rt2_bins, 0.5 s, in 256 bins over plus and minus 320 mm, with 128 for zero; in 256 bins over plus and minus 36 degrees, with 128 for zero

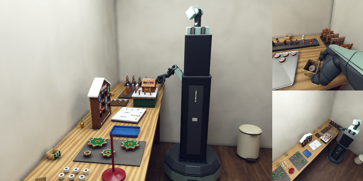R 336 381 918, -50 28 -82, 50 87 0, 33, tips 19 21 149, 19 92 150, 8 54 76, -13 51 68. Base. Camera -2311 158 1611, 94 18 -28, 18 -98 -2

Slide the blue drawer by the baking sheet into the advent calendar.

0 111 144 152 129 127 99 216 128 128 128 128 128 128 128 128 128 128 128 128 128 128 128
